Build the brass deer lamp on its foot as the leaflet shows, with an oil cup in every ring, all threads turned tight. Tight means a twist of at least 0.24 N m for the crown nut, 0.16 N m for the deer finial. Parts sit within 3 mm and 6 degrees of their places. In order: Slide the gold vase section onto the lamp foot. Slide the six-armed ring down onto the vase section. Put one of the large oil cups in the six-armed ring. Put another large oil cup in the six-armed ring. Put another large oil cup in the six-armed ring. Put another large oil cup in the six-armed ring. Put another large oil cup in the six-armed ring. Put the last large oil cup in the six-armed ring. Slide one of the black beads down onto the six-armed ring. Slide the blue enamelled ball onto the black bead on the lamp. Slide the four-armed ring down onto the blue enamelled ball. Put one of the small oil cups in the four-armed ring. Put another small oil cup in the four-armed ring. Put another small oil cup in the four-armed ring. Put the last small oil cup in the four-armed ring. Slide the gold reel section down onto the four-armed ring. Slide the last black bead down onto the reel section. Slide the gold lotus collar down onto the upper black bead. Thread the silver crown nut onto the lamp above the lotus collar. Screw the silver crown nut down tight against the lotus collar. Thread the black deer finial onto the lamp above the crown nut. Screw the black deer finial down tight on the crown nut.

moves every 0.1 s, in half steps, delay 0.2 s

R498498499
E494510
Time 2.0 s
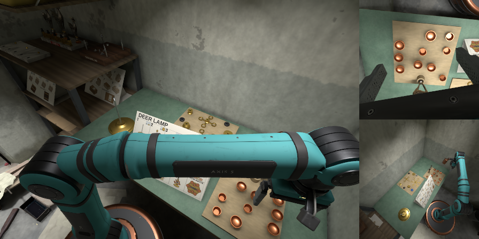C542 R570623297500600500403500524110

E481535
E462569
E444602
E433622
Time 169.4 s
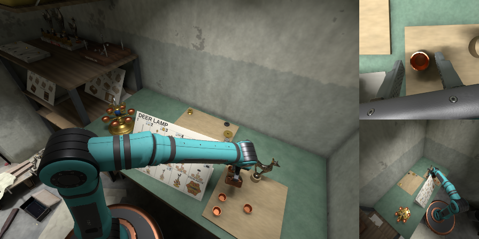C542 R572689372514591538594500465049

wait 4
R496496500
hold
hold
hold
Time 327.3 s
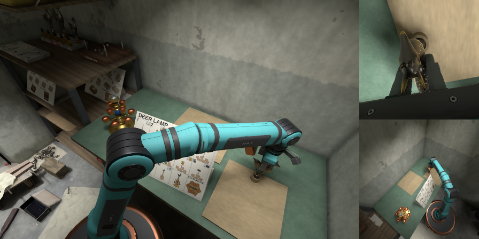C542 R599675361499600500447500415022

R496440500
R479418508
R455406519
R426408533
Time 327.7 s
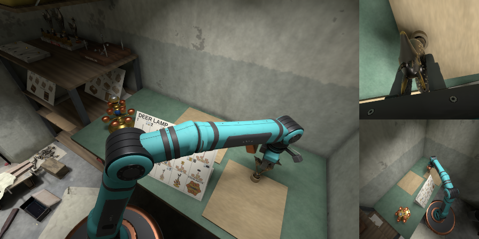C542 R599669361500600500447500415022

R408418542
R395432547500502500500
R390440551
R386446551
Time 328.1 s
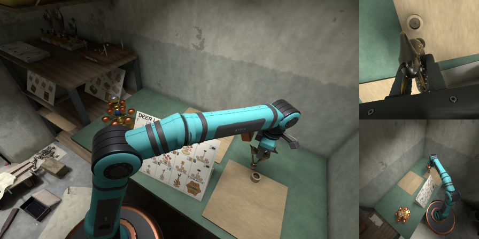C542 R589656366500600500447500415022

R384450553
R384454553500502500500
R383456554
R383458554
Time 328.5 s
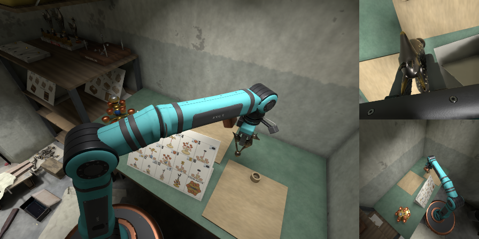C542 R570646375500600500446500416022

R383460555
R383460555501502502500
R382462553
R382462554
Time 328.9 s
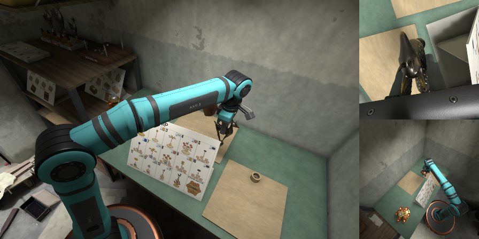C542 R550639385501600499445500416022

R381464555
R381466556501502502500
R381468556
R381468556
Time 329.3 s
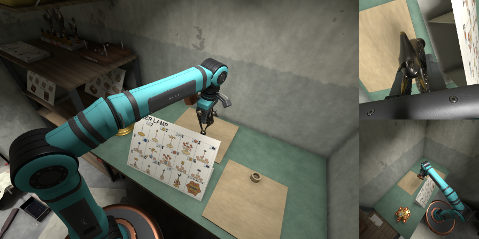C542 R527633396500600499444500417022

R378468556503502501500
R378468556
R380468555
R381470556500502500500
